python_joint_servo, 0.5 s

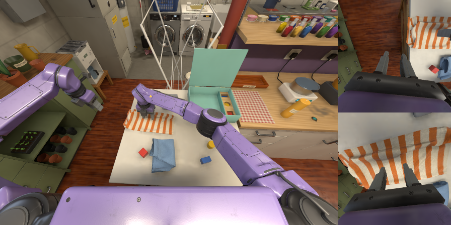R joints 72 -12 98 53 34 107 40, 509 130 52, 1 0 -100, -19 -98 0, 48. L joints 88 79 99 110 55 108 -22, 480 373 192, 13 -4 -99, -31 -95 -1, 33. Torso joints 806. Base. Head 0 55. Camera 123 0 651, 57 0 -82, 0 -100 0
right.servo_j([1.256, -0.209, 1.716, 0.921, 0.598, 1.873, 0.704])
right.gripper.move(0.048)
left.servo_j([1.531, 1.387, 1.721, 1.924, 0.968, 1.878, -0.381])
left.gripper.move(0.033)
torso.move(0.806)
base.move(0.000, 0.000, 0.000)
head.move(-0.001, 0.959)

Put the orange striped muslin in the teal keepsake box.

right.servo_j([1.199, -0.229, 1.703, 0.867, 0.588, 1.802, 0.713])
head.move(0.001, 0.959)
